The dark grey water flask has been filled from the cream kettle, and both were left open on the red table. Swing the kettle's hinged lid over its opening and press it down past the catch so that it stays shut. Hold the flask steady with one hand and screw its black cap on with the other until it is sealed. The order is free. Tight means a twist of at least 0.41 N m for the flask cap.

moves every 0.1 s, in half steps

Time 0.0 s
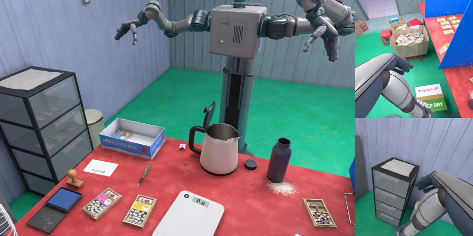C531 R426586600470589465409483537093t515490622i521603619m504605623r487605619l472601598e488590681 L634572487470586459405473514093t515510622i521397619m504395623r487394619l472398598e690559553

Rt500501500i500499500m500499500r500499500l500499500 Lt500499500i500501500m500501500r500501500l500501500
R502500489500496500500t500505500i500496501m500495500r500495500l500497502 L495506498499504498500t500488500i500511503m500512500r500512500l500508504
R505500473501492502500 L485514493501512496500
R509500448501486504500t500505500m500495500r500496500 L472524487500520494500t500489500m500512500r500511500
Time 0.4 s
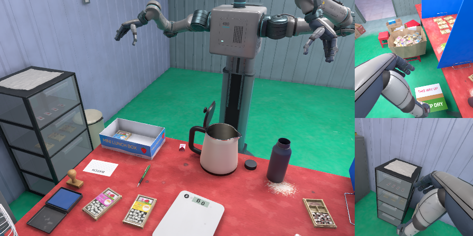C531 R427586596470588464407482533091t515495622i521600620m504601623r488601620l472599600e486589681 L632574486469587461405475519079t515500622i521406622m504406623r488405620l472405602e690559553

R513502423502478506500t500504500m500495500r500496500l500498501 L462534482499526492500i500508502m500504500r500504500l500505502
R521500408503472509500t500504500m500495500r500496500l500497502 L455538482499532490500t500496500m500505500r500504500l501505502
R526498404502470512500t500504500i500504499m500495500r500496500 L454538482499534490500t500497500m500504500r500504500
R534496403502470512500t500505500m500495500r500496500 L453536487499532490500t500497500l500499500
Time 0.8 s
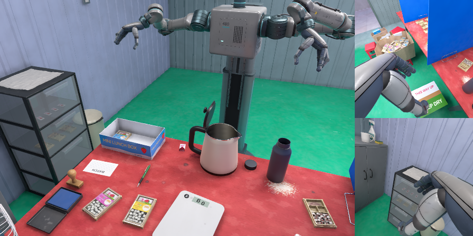C531 R432586576472587460404475513084t515499622i521602620m504595623r488596620l472596601e478584675 L622583482468589468411482542068t515495622i521412623m504411623r488410620l472410604e688562548

R537498406502470512500m500495500r500496500l501497501 L454534489499532490500t500501500i500499500m500500499l500501500
R541498405500468513500t500504500m500495500r500496500l501496502 L452534489499532490500t500492500i500505501m500503500
R545496410501466515500t500504500m500495500r500496500l500497501 L452534489499532492500t500499500i500499500m500501500l500502501
R550496413501466515500m500495500r500496500 L452536491499532492500t500490499i500505500m500504500
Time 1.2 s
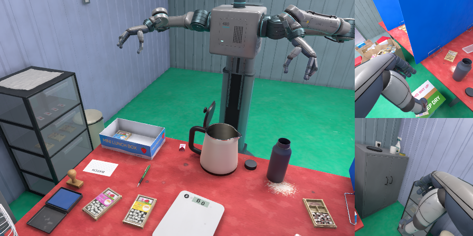C531 R441586556473585455407465489077t515504622i521604619m504589623r488591620l472592603e470576666 L612591480468591476422489562062t515491622i521414623m504413623r488411620l472411604e685563543

R553498416499466515500t500503500m500495500r500496500l500497501 L453536493499532490500t500502500i500498500m500499500l500502501
R554498419499468515500m500495500r500496500l500496501 L452534491499532490500l500501500
R555500421498466513500t500502500m500495500r500496500 L452534491499532490500l500499500
R554500424498466513500t500502500m500495500r500496500l500499500 L454534491499532490500l500499500
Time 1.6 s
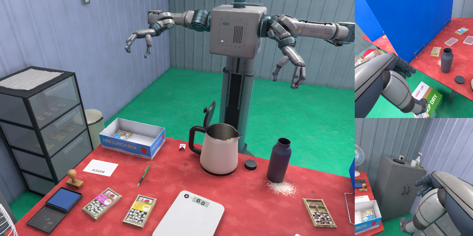C531 R453585538476583449417456467072t515507622i521604619m504583623r488586620l472588604e464567657 L601598479470594483439495579064t515492622i521413623m504413623r488411620l472411604e682565537

R557500427498466513500t500497500m500495500r500496500l500502500 L454534489499532490500
R560502428498466513500m500495500r500496500l500503499 L453534487499534490500
R558504431498466511500m500495500r500495500l500502500 L455534486500532489500
R559504433498466511500m500495500r500495500l500498501 L458534483499532492500
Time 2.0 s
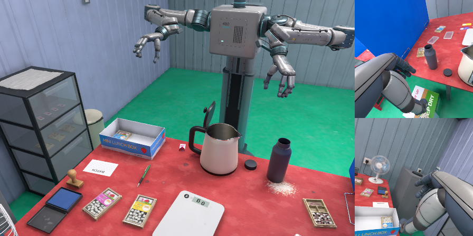C531 R466586522482580443432448448071t515504622i521604619m504577623r488581620l472591604e461559646 L591606476475596490461500592065t515492622i521413623m504413623r488411620l472411604e677568531

R559504433498466511500m500495500r500495500l500496501 L457534481499532492500
R561504432498466511500m500495500r500495500l500496501 L458536477499532490500
R561504432498466511500m500495500r500495500l500497501 L461538473499532490500e476526479
R561506432497466510500m500495500r500494500l500501500 L463536468499532490500e478522480
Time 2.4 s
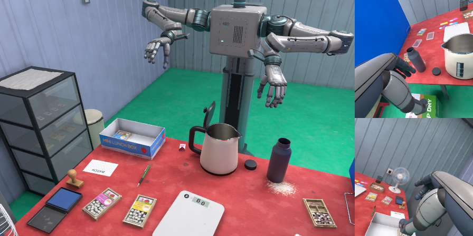C531 R480587507491578439452442434068t515504622i521604619m504571623r488575620l472587605e460552633 L583615471481598495485502599065t515492622i521413623m504413623r488411620l472411604e672573526

R562506434495466510500m500495500r500494500l500501500 L465538466499532490500e476520481
R561506432496466512500m500495500r500494500l500497501 L465536461497532492500
R558506431498466511500m500495500r500494500 L468540456499532492500
R560506430497466510500m500495500r500494500l501496501 L469540449499532490500
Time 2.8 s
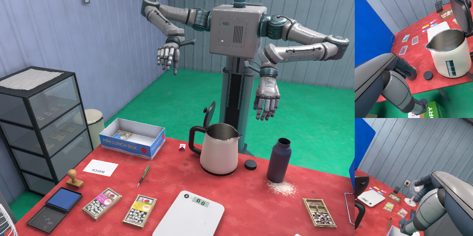C531 R493589492500577436476438425065t515504622i521604619m504564623r488567620l472584606e461549619 L575623462487599499510503599065t515492622i521413623m504412623r488411620l472411604e666577522

R561504428495466510500m500495500r500494500l501495501e513506430 L473542446499532490500
R562504423494466513500m500495500r500494500e515516427 L474542439499532492500
R559506422494466513500m500495500r500494500 L479544433499530492500
R558506423494468513500m500495500r500494500 L482544430497530491500
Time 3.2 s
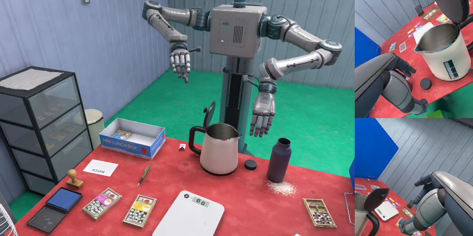C531 R507591475510576435502435424062t515504622i521604619m504558623r488560620l473580607e465550603 L570633448495600501534501594065t515492622i521413623m504412623r488411620l472411604e658581517

R553504426495472510500m500495500r500494500l500499500 L484542429497528492500
R540502439494478508500m500495500r500494500 L488532441498522494500e459522487
R526500459496486506500t500502500i500499500m500499500r499502500l500497501 L492522460499514496500e469514490
R512500479497492503500t500515499i500493502m500497498r500519500 L497510480499508498500e483506495
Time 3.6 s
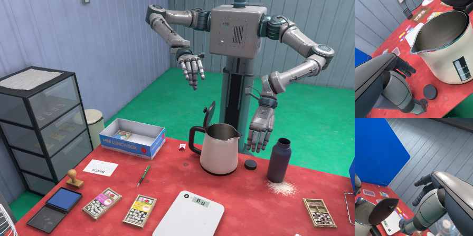C531 R516592463515575435517434427059t515505622i521603619m504554623r487557620l473578607e470553590 L568640438500600501548499588065t515492622i521413623m504412623r488411620l472411604e649585513

R504496492t500505500i500496501m500498500r499508501l500488501 L499500492
Rt500505500r500493499l500495501
Rt500503500m500499501r500492499l500495500
Ri500497501r501491499l500497500
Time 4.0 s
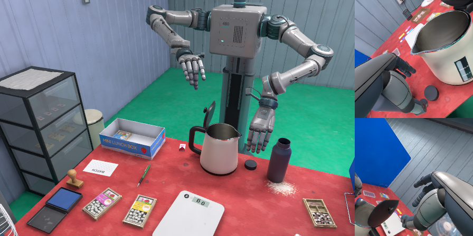C531 R516592463515575435517433427047t515513622i521599620m504552623r487558620l472571608e471554589 L568639437500600500548500588065t515492622i521413623m504412623r488411620l472411604e648585513

Rt500505500i500485503r501494500
R500500500t500505500i500481503l500495500
Rt500506500i500486502l500495500
Rt500506500l500494500
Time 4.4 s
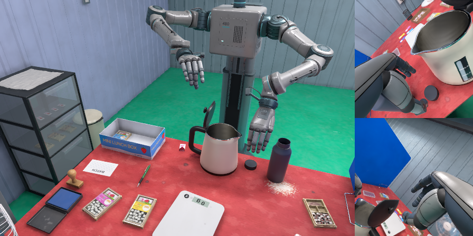C531 R516592463515574435517433428032t515520622i521581623m504551623r488552620l472565608e471554589 L568639437500600500548500588065t515492622i521413623m504412623r488411620l472411604e648585513

Rt500506500i500498500l500494500
Rt500506500l500494500
Rt500507500l500494499
Rt500507500i500499500l500494499
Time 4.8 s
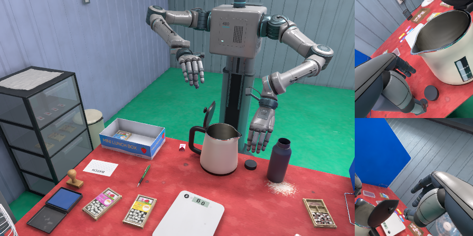C531 R516592463515574435517433428024t515527622i521580623m504551623r488552620l472557607e471554589 L568639437500600500548500588065t515492622i521413623m504412623r488411620l472411604e648585513

Rt500507500i500498500l500495499
Rt500506500l500499500
Rt499506500
Rt499506500i500498500l501500500
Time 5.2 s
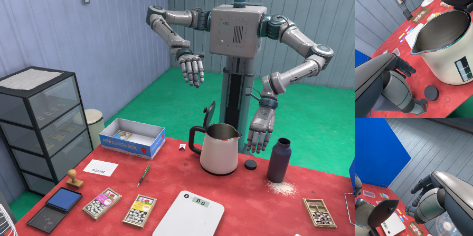C531 R516592463515574435517433428015t515534622i521578623m504551623r488552620l472555607e471554589 L568639437500600500548500588065t515492622i521413623m504412623r488411620l472411604e648585513

Rt500506500
Rt500506500
Rt500505500i500492500l500499500
Rt500505500
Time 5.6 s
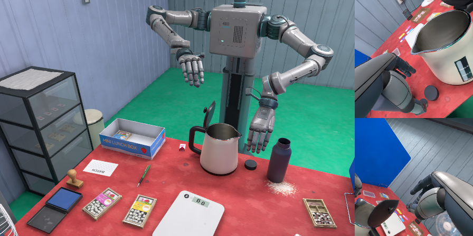C531 R516592463515574435517433428006t515541622i521573623m504551623r488552620l473554607e471554589 L568639437500600500548500588065t515492622i521413623m504412623r488411620l472411604e648585513

Ri500491500
R502504499i500492500 L500506500
R506518494i500492499 L501520497
R511534490i500492499 L501540496
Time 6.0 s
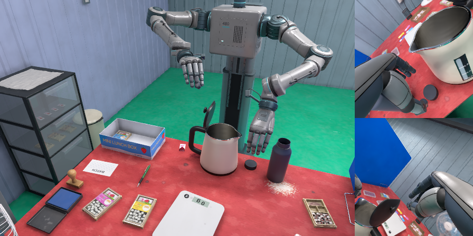C531 R517594462516574435517433428000t515543622i521563623m504552623r488552620l472553607e471555588 L568642437500600500548500588065t515492622i521413623m504412623r488411620l472411604e648585513

R514550486 L500560494
R517556483 L500570494
R519558483i500496499 L502564495
R522552484i500496499 L501550496
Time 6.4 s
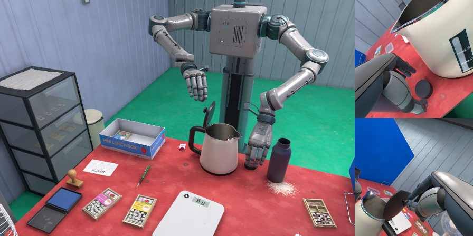C531 R521606459516575435517433427000t515543623i521558622m504552623r488552620l472553607e473565584 L568656436500600500548500587065t515492622i521413623m504412623r488411620l472411604e645590513

R528536484i500496499 L501540497e489522504
R534518482 L500532500498498501500
R538506482i500498500 L501530502
R542502481i500498499e526506472 L500522500
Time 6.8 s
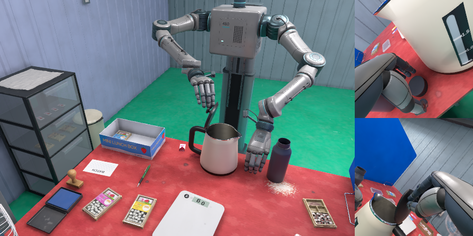C531 R529610455516574435517433428000t515543623i521555621m504552623r488552620l472553607e478569579 L568663435500600500548500588065t515492622i521413623m504412623r488411620l472411604e643594514

R550506478i500497499 L500512500
R553518475t501513494i499495498m500496498
R553532475t504530483i499486495m500491495
R547540477t505530482i499486494m501491495
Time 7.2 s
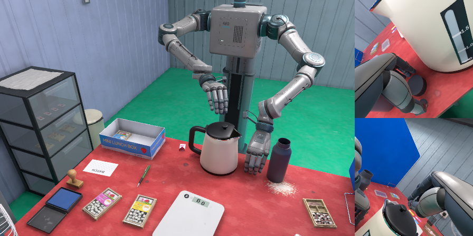C531 R540615450516574435517433428000t515548620i522555621m503550622r488552620l472553607e485573572 L568664435500600500548500588065t515492622i521413623m504412623r488411620l472411604e642594514

R536544483t503519490i499490497m501494497
R525542487t502507496i499494498m501498499
R516536490t500499500i500499500m499500501
R511532494m499500500
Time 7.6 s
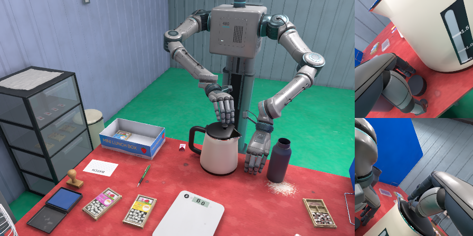C531 R545623447516574435518433428000t515546621i522555621m504550623r488552620l472553607e492580568 L568664435500600500548500588065t515492622i521413623m504412623r488411620l472411604e642594514

R506526498t500500499 L500502500
R500520500t500503498i499498499
R499522498t503518490i499487495m501494497
R499524498t503516492m501493497r500496500l500496499
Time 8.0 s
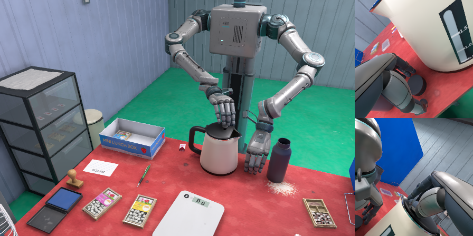C531 R546625447515574434518432428000t515549619i523556621m503551623r488552620l472553607e493583568 L568664436500600500548501588065t515492622i521413623m504412623r488411620l472411604e642594514

R499522498t502511495i499491497m501494498
Rt501504499i498495499m501496499
Rt501502500i497496499m501497499r500497499
hold
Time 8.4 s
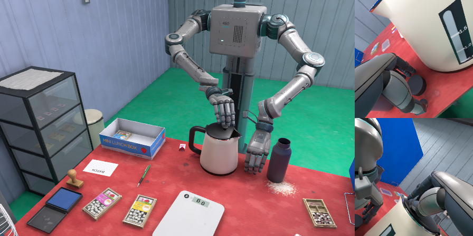C531 R546626447515573434518432429000t515550620i521557622m504552623r487549620l472549606e493584568 L568664436500600499548501588065t515492622i521413623m504412623r488411620l472411604e642594514

hold
hold
L500506494
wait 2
L499506496t500498500m500501500l500501500
R501512497 Lt500487500i500510500m500512500r500511500l500511503
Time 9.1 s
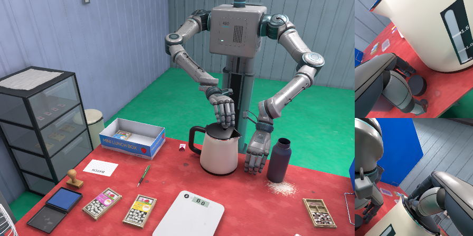C531 R546626447515573434518432429000t515550620i521557622m504552623r487549620l472549606e493584568 L568664435500600500548501588066t515493622i521413623m504413623r488411620l472412604e642594514

R499502498e496498501 Ll500510503
R500488500 L497506499i500509500m500507500r500511500
R499472504501502497500 Lt500494500i500496500
R498460513502502495500t501504498r500503500l500504501 Lt501491498i500503499m500504499l500502500
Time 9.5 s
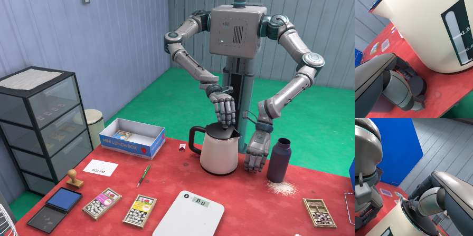C531 R546623448516574435517433428000t515548620i521557622m504551623r488547619l472549606e492581568 L568664435500600500548500588047t515485623i521422623m504423623r488423620l472422607e642594514

R498460524503504490500t501506497i499494498 Lt502474493i499513498m500511498
R495470534504506486500t502507497i499493498m500497499r500503500 Lt504460483i499525495m500515496
R494478538507506483500t502508497 Lt504463484i499522496m500514496r500504500l500504501
R495484540506506481500t502509496i500492497m501496498 Lt503470489i499520497m501516497r500508500l500507501
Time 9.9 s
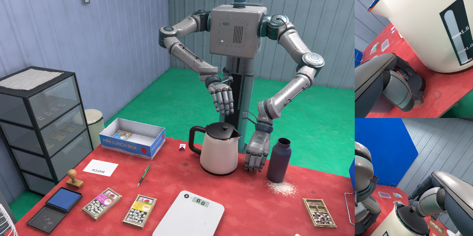C531 R545616455520574436507434425000t515548620i521556621m504550623r488550619l472553607e485575572 L568664435500600500548500588037t516477621i521424623m503425622r488425620l472424607e642594514

R496486542506508481500t502510495i500491497 L502500499t501479494i500515498m501512498
R495488540506508481500t501502499i500496499m500499499 L500486500t500486496i500512498m501510498
R494486538506506481500t500499500i499497499m500500499r500501500e473502526 L501470504t499491498i500508499m501509498
R496486535506506481500i499497499e477508525 L500450519500490500500t499494498i499506499m501507498
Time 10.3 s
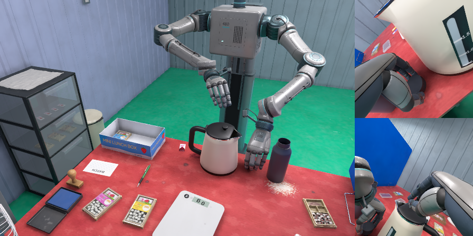C531 R544612463528573438493437422000t515548620i522557622m504551623r488550619l472553607e479574578 L568661435500600500548500588038t516479621i521425623m503426623r488432620l472430608e643593514

R497490533505506485500i500497499m500499500e479504524 L501440534500478500500t499496499i499503500m501506499
R498492524503504490500e486500515 L501442540502472499500t499497499i500501500m501505499
R498496513502502493500e494498506 L504448541502468499500t499498500i500500501m500504499
R499500504 L506450536502466499500t499499500
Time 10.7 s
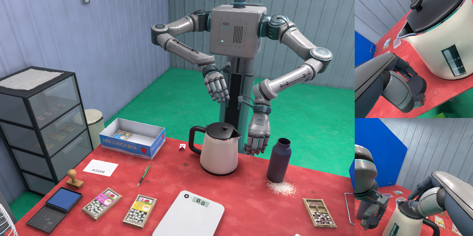C531 R544610469532572439485440421000t515547620i522557621m504551623r488551619l472553607e475575582 L568648444500600500529501596040t515482621i521425623m504427623r488432620l472430608e649588514

L510450528502466499500t499499500m500503499
L513448519502466499500t499499500i500500499
L516448509500464500500
R500500500i499498499 L518446502500464500500t500499500e494486494
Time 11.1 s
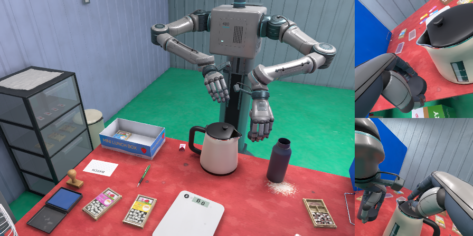C531 R544611469532572439485440421000t515547620i522557621m504551623r488551619l472553607e475575582 L571637448499600499502501600041t515483622i521426623m504428623r488432620l472430608e651583514

L518450496501466497500i500499500m500502500
L519452489501466497500t500498500
L521454482502466499500t500495499i500501500
L523456475502466499500
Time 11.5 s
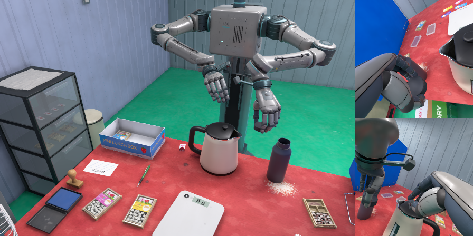C531 R544611469532572439485440421000t515547620i521557621m504551623r488551619l472553607e475575582 L576626446500600500476500597042t515483622i521425623m504428623r488432620l472430608e648579512

L524460471502466499500t500496500i500502500m500504500r500501500l500502500
Ri500498500 L522464467500464500500t500498500m500503499
L522468460499464498500
L521474457499466498500
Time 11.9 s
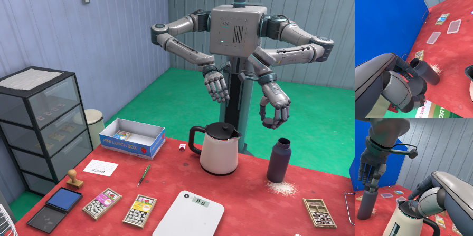C531 R544611469532572439485440421000t515547620i522557622m504551623r488551619l472553607e475575582 L581618439500600500451500587041t515483622i521426623m504428623r488433620l472432608e642574509

Rm500500499 L520480455500466500500t500498500
L519486453500466500500
L518492449500466500500
L514500449500466500500i500499500m500503500
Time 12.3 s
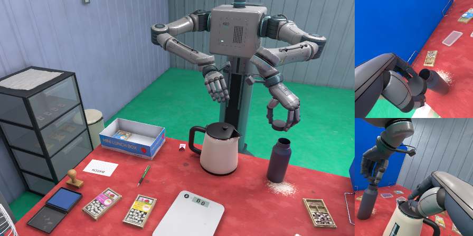C531 R544611469532572439485440421000t515547620i522557622m504551622r488551619l472553607e475575582 L585614428500600500430500572041t515483622i521426623m504428623r488433620l472432608e632571507

L513506451500468500500
L508506461499476498500
L506506475499482498500
L504504488
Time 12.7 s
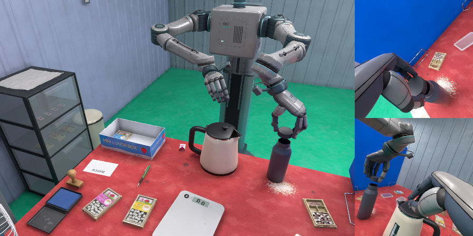C531 R544611469532573439485440421000t515547620i522557622m504551622r488551619l472553607e475574582 L587615420500600501418500557042t515483622i521425623m504428624r488433620l472432608e617570506

L502502495
L500502500498500501500
hold
L500500500
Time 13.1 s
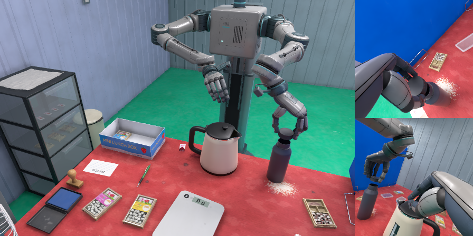C531 R544611469532572439485440421000t515547620i522557622m504551622r488551619l472553607e475575582 L587616419500600500417500556042t515483622i521425623m504428624r488433620l472432608e616570506

L500500500
L503506501495500504500
L504514505491500505500e538520499
L506516504489500506500e538524499
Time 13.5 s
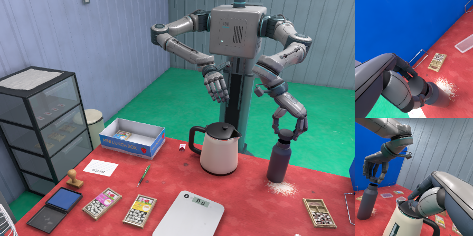C531 R544611469532572439485440421000t515547620i522557622m504551622r488551619l472553607e475575582 L587617420498600496417500556042t515483622i521425623m504428624r488433620l472432608e620572506

L504516505488500508500
L505514507485500512500
L505510509483500512500
L504508505488500508500
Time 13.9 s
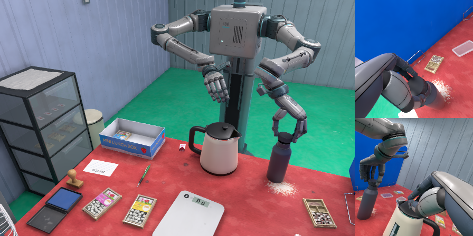C531 R544611469532572439485440421000t515547620i522557622m504551622r488551619l472553607e475575582 L588620421491598485417500556042t515483622i521425623m504428624r488433620l472432608e631576507

L503508501
L497506497
L494504494
L495502493
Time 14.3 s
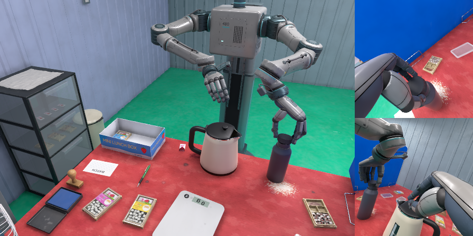C531 R544611469532572439485440421000t515547620i522557622m504551622r488551619l472553607e475575582 L588622420489598483417500556042t515483622i521425623m504428624r488433620l472432608e631577507

L497500492
L495502493509500495500
L495504493516500490500
L494504496519500487500
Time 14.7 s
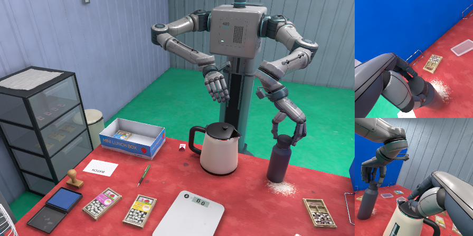C531 R544611469532572439485440421000t515547620i522557622m504551622r488551619l472553607e475575582 L587622419493599489417500556042t515483622i521425623m504428624r488433620l472432608e625576507

L497506497519500487500
L500506500512500492500
L501506502507500495500
L503508501
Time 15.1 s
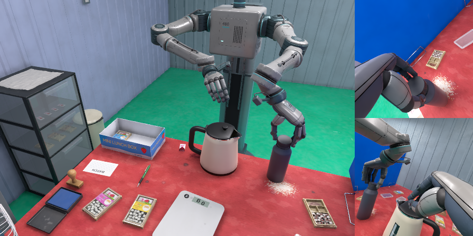C531 R544611469532572439485440421000t515547620i522557622m504551622r488551619l472553607e475575582 L587623419499600500417500556042t515483622i521425623m504428624r488433620l472432608e616574507

L501508502
L500510500
L500508500
Rm500499500
